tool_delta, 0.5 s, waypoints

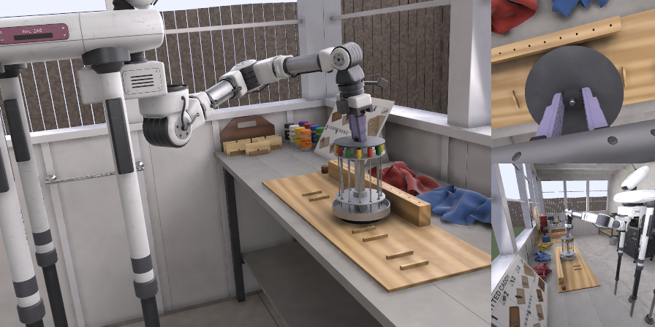R 293 288 1260, 14 99 5, 28 1 -96, 27. Base. Camera 1376, -2 26 97, 100 8 0

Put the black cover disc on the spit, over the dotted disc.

R499500504500500501521 B500500500
